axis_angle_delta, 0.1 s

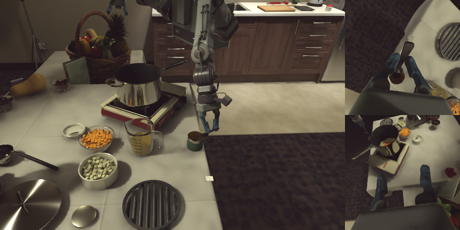R 341 -245 389, 41 70 -59, 89 -45 9, 72. L 342 522 154, 9 43 -90, 98 -19 0, 12. Base. Camera 816 1002 669, -45 -69 -57, -84 54 1

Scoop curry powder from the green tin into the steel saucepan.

left position: -0.2 0.6 -0.2; rotation: 0.95 -0.16 0.25 3.9; gripper: 0.0
base: 0.0 0.0 0.0
